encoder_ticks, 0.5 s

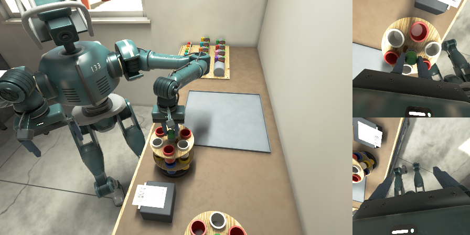R joints 123 35 -95 103 -61 97 -111, 397 -124 333, 0 0 -100, 0 -100 0, 110. L joints 88 52 -75 110 94 -104 -155, 424 226 210, 0 1 -100, -55 -84 0, 31. Torso joints 356. Base. Camera 905 37 777, -66 30 -69, 46 88 -6
3446,2452,965,3223,1357,3157,780,110,3048,2644,1197,3304,3114,870,283,31,356,0,0,2048

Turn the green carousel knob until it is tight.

3446,2452,965,3223,1357,3156,780,110,3046,2643,1199,3302,3112,868,238,47,356,0,0,2048
